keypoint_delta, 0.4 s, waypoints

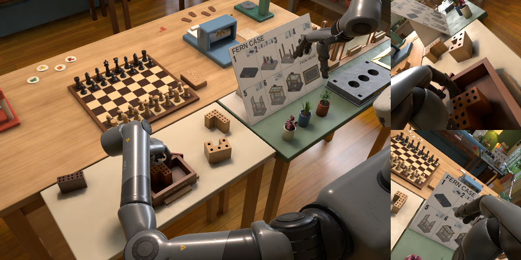R 333 623 896, -1 100 1, -47 -1 88, 96, tips 17 -13 122, 29 106 123, 6 107 125, -18 107 121. L -133 898 733, 1 100 0, -68 1 -73, 42, tips 16 -6 124, 27 -85 125, 6 -45 66, -13 -41 59. Base. Camera 1761, -1 71 71, 100 1 0

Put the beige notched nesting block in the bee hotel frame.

Rt500500500i500500500 L507471504491500493508500506t501507500i501492500m500500508r500502507 B500500500
